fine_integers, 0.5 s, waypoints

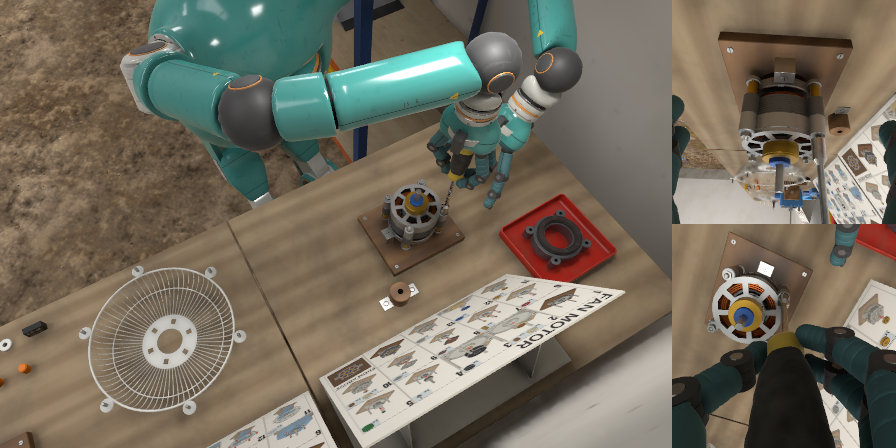R 548 22 247, 0 0 -100, 98 20 1, 15, tips 0 -17 145, 12 15 146, -12 16 146. L 527 108 134, -13 -56 -82, 97 -24 1, 126, tips 0 75 146, 12 -74 147, -12 -74 147. Base. Camera 762 -419 930, -36 30 -88, 68 73 -3
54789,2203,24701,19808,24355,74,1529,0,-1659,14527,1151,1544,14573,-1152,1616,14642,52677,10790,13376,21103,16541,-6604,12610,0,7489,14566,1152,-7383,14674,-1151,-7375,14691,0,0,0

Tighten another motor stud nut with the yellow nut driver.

54217,2357,24671,29748,10194,76,46,0,146,13729,1152,56,13977,-1151,206,14115,52674,10800,13363,21103,16542,-6606,12609,0,7560,14576,1152,-7285,14642,-1152,-7286,14654,0,-6,-1
